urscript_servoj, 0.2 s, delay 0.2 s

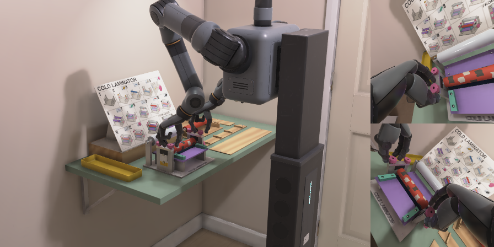R joints 70 71 -124 134 -9 -50 108, 385 -120 127, 0 0 -100, 93 37 0, 30, tips 17 23 123, 26 70 124, 6 70 125, -13 40 66. L joints 116 15 -134 118 -124 57 -18, 387 88 128, 0 -1 -100, -93 -37 0, 30, tips 17 -24 123, 26 -70 125, 6 -70 125, -13 -40 66. Torso joints 759. Base. Camera -740 1518 799, 56 -77 -31, -80 -59 0
servoj([1.2158, 1.2378, -2.1683, 2.3377, -0.1546, -0.8670, 1.8801]) # right
rq_move(174) # right
set_thumb([0.017, 0.023, 0.123]) # right
set_index([0.026, 0.070, 0.124]) # right
set_middle([0.006, 0.070, 0.125]) # right
set_ring([-0.013, 0.040, 0.066]) # right
servoj([2.0179, 0.2585, -2.3376, 2.0669, -2.1567, 0.9890, -0.3172]) # left
rq_move(176) # left
set_thumb([0.017, -0.024, 0.123]) # left
set_index([0.026, -0.070, 0.125]) # left
set_middle([0.006, -0.070, 0.125]) # left
set_ring([-0.013, -0.040, 0.066]) # left
set_torso([0.759])
set_base([0.000, 0.000, 0.0000])

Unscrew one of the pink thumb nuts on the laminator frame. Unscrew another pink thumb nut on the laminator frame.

servoj([1.2105, 1.2330, -2.1673, 2.3211, -0.1628, -0.8466, 1.8738]) # right
rq_move(212) # right
set_thumb([0.017, 0.032, 0.123]) # right
set_index([0.025, 0.063, 0.124]) # right
set_middle([0.006, 0.064, 0.124]) # right
set_ring([-0.013, 0.041, 0.066]) # right
servoj([2.0036, 0.2531, -2.3397, 2.0492, -2.1484, 0.9920, -0.3154]) # left
rq_move(213) # left
set_thumb([0.017, -0.030, 0.123]) # left
set_index([0.024, -0.062, 0.125]) # left
set_middle([0.006, -0.062, 0.125]) # left
